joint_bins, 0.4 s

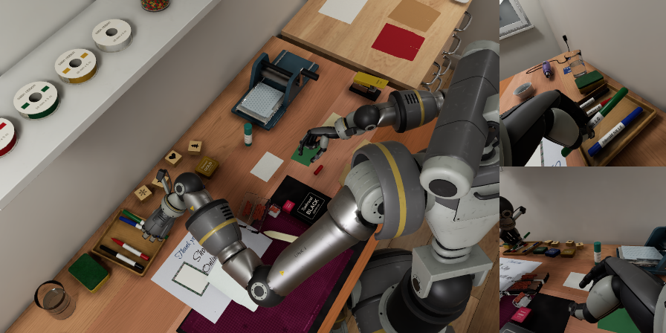R joints 83 14 -94 99 57 -27 63, 473 221 94, -47 54 -70, 74 67 2, 16, tips 13 19 104, 12 60 105, 5 36 62, -8 33 55, -18 33 50. L joints -2 42 42 99 6 -95 109, 347 694 73, 27 24 -93, 67 -74 1, 6, tips 15 -30 104, 18 -49 106, 6 -48 105, -10 -46 101, -23 -43 92. Torso joints 185. Camera -279 543 1267, 54 -11 -84, -21 -98 -1

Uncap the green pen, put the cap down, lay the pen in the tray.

141 111 126 115 144 131 122 49 128 128 128 128 128 128 128 128 128 128 128 128 128 128 128 98 109 134 176 133 162 114 0 128 128 128 128 128 128 128 128 128 128 128 128 128 128 128 128
